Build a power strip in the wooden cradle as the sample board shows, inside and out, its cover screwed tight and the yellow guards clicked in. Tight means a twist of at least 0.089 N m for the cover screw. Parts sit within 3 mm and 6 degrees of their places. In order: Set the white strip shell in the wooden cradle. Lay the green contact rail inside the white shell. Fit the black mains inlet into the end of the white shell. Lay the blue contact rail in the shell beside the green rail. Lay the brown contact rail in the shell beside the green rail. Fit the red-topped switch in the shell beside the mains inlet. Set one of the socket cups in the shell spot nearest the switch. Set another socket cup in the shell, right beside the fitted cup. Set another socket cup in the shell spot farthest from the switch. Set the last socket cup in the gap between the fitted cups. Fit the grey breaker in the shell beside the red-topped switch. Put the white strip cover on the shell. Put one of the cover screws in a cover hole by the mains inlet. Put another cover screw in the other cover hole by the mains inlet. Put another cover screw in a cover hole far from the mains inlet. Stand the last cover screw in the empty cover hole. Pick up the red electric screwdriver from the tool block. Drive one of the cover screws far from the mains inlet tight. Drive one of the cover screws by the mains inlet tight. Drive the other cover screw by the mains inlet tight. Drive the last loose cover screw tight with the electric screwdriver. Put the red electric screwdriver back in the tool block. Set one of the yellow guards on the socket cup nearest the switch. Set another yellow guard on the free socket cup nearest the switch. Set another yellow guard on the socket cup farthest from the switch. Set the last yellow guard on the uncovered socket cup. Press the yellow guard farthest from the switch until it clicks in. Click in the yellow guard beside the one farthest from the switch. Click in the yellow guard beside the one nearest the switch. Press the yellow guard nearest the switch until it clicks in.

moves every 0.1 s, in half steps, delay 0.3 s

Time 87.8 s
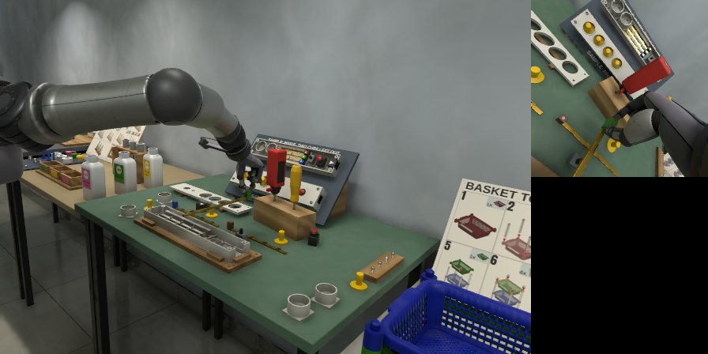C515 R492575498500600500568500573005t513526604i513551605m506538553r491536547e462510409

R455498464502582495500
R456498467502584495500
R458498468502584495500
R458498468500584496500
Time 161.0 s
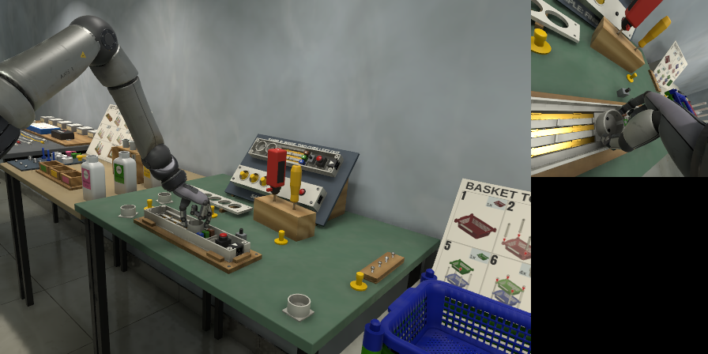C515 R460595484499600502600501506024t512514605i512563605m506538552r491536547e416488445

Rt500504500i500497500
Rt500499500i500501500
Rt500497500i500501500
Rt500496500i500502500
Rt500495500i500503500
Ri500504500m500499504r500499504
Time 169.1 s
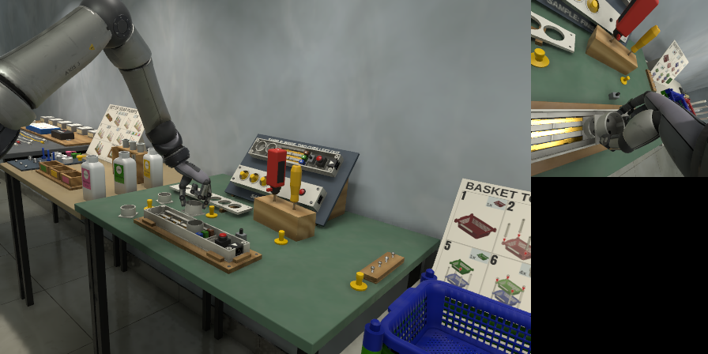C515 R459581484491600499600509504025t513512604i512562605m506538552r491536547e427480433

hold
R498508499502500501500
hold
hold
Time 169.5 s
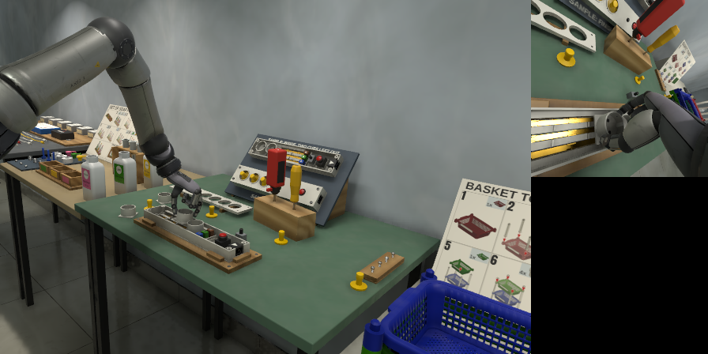C515 R452591492490600499599510504025t513512604i512562605m506538552r491536547e426489441

hold
hold
hold
hold
R498500499
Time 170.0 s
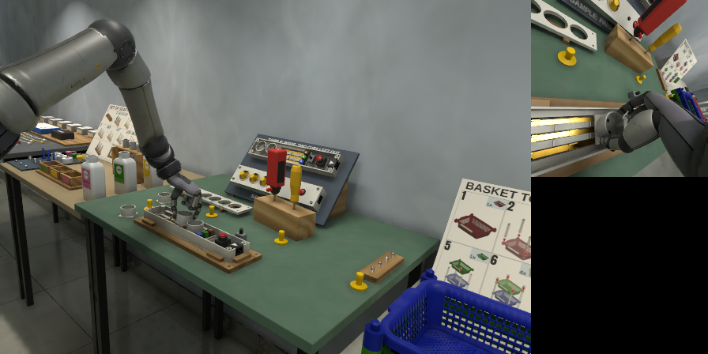C515 R452592492490599499599510504025t513512604i512562605m506538552r491536547e426490441

R494504499501498498500
R494506499502498496500
R494506499
R498506499
R504504500
R509502500501500498500
R506502501502500496500
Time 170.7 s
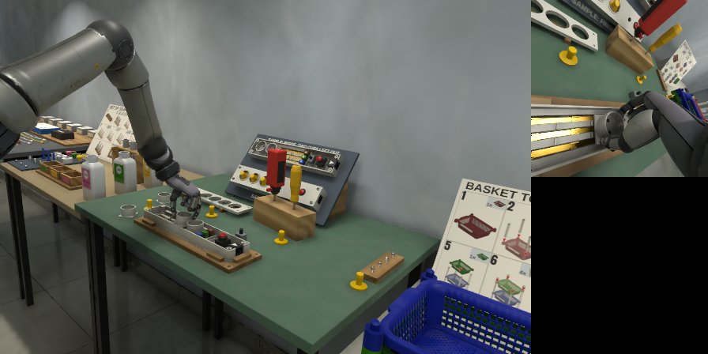C515 R451593492491600500599509505025t513512604i512562605m506538552r491536547e425490442

R500502500501500492500
R496504500501500487500e486504511
R494504499500500487500
R490506498501500489500e491508509
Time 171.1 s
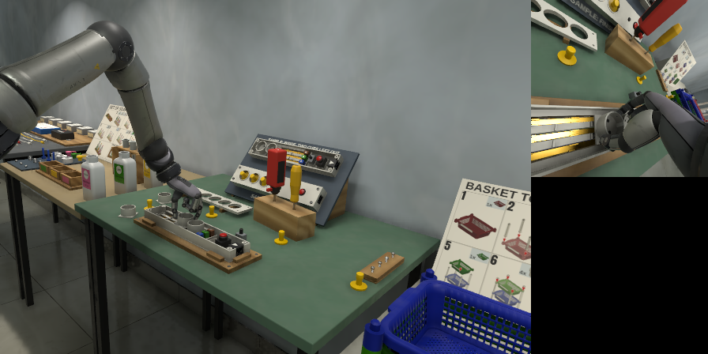C515 R452594493492600500600508505026t513512604i512562605m506538552r491536547e425491442

R490506498500500491500e495506506
Re499504502
hold
hold
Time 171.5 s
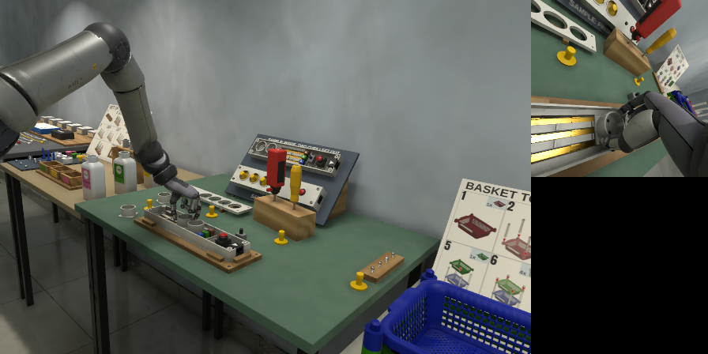C515 R452594492499600501600501505026t513512604i512562606m506538552r491536547e422491444

hold
Rt500512498
Rt500505499i501494499
Rt500499500i500501500
Rt500498500i500502500
Rt500497500i500503500
Rt500496500i500504500
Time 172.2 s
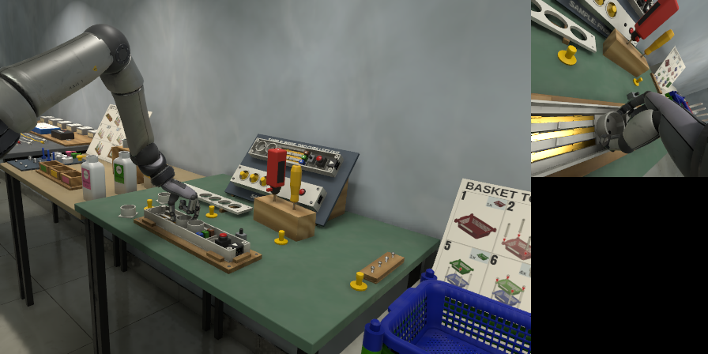C515 R451595492501600501600499505028t513511604i513563606m506538552r491536547e422492444

Ri500506500m500499503r500499503
Rt500499500m500499505r500499504
Rt500501500r500500505
Rm500500505r500499505
R498498499m500500505r500499504
R498484499r500499503
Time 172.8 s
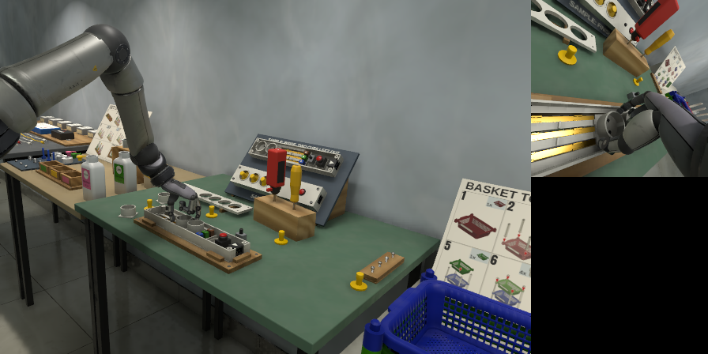C515 R451595492501600501600499505034t513507604i512570606m506537556r491535550e422492445

R498462499i500499500m500500503
R498432499
R498408499e501442459
R498404499e503444455
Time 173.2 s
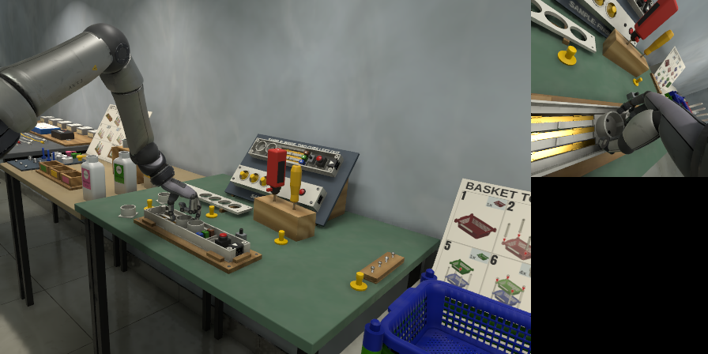C515 R451594492501600501600499505033t513508604i512570606m506537561r491534555e422492444

R498416499e503454460
R496444498e501470474
R498468499
hold
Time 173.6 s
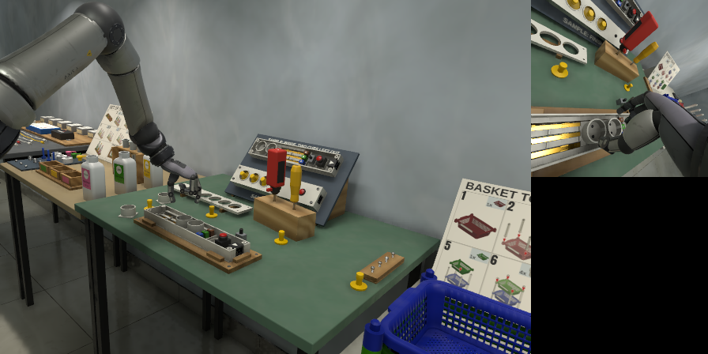C515 R451580492501600501600499505032t513508604i512570606m506537562r491534555e422483439

hold
hold
hold
R497500501 B501503500
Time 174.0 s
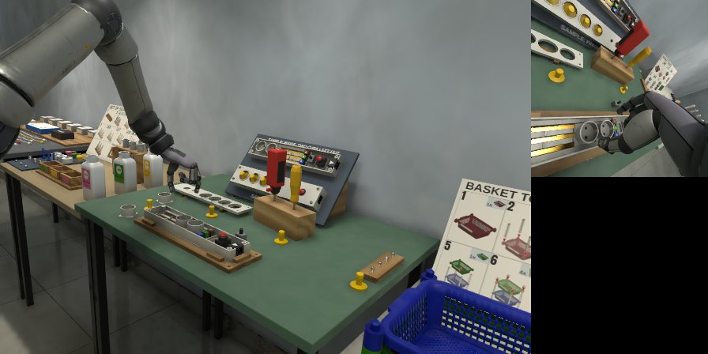C515 R451574492501600501600499505032t513508604i512570606m506537562r491534555e422479435

B503511500
B506521500
B509531499
B511541499
B513548499
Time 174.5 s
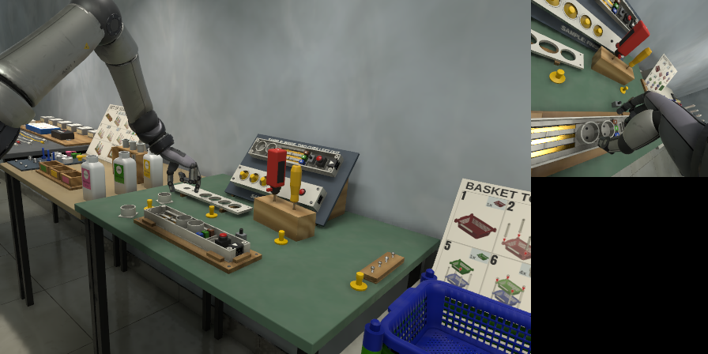C515 R450574493501600501600499505032t513508604i512570606m506537562r491534555e421479437

B515554499
B516559499
B517562499
B517563499
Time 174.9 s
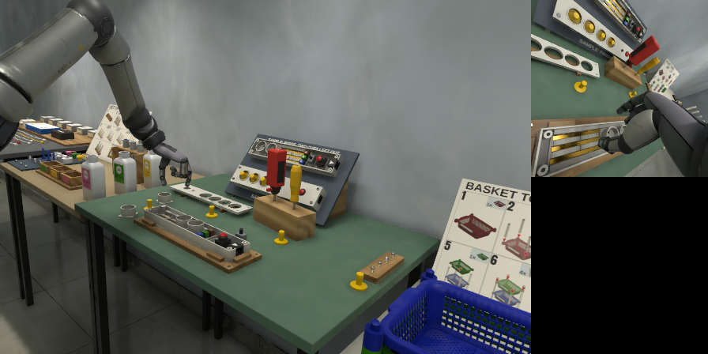C515 R442575506501600501600499505032t513508604i512570606m506537562r491534555e411479452

B517563499
B517562499
B516559499
B515554499
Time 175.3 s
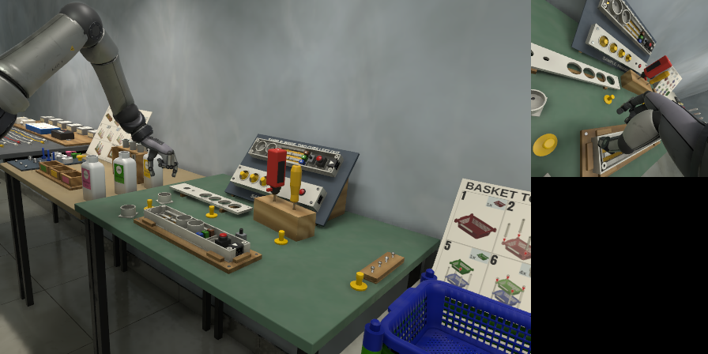C515 R426575532501600501600499505032t513508604i512570606m506537562r491534555e397479475

B513547500
B511540500
B508531499
B506522499
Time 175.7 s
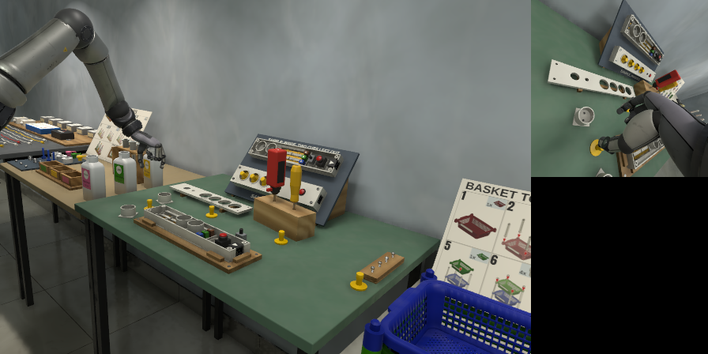C515 R411575555501600500600499504032t513508604i512570606m506537562r491534555e382479498

B503512500
hold
hold
hold
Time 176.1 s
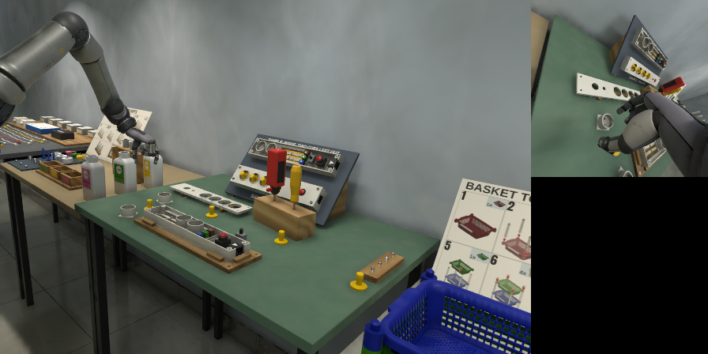C515 R403575567501600500600499504032t513508604i512570606m506537562r491534555e374479510

hold
hold
hold
hold
